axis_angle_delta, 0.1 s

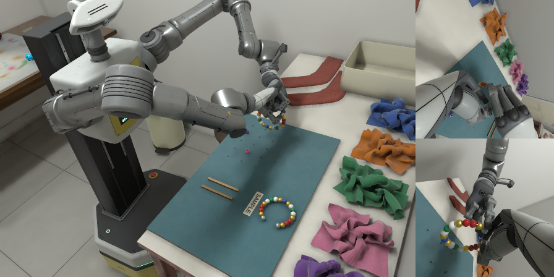R 651 132 120, 60 24 -76, 13 91 40, 1, tips 18 38 122, 19 63 123, 7 47 77, -11 43 69. L 604 138 138, 1 -100 -7, -58 -6 81, 1, tips 17 -38 134, 17 -63 135, 7 -49 68, -11 -47 60. Camera 888 -717 786, -41 64 -65, 89 45 -11

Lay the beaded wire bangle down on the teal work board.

right position: -0.1 0.1 0.0; rotation: 0.60 0.22 -0.77 14.7; gripper: 0.0; thumb: 0.1 0.7 -0.3; index: 0.1 -0.6 -0.3; middle: 0.0 0.0 -0.3; ring: 0.0 0.0 -0.3
left position: 0.0 0.1 0.0; gripper: 0.0; thumb: 0.7 -1.5 -0.5; index: 0.3 1.7 -0.7; middle: 0.0 0.0 0.0; ring: 0.0 0.0 0.0
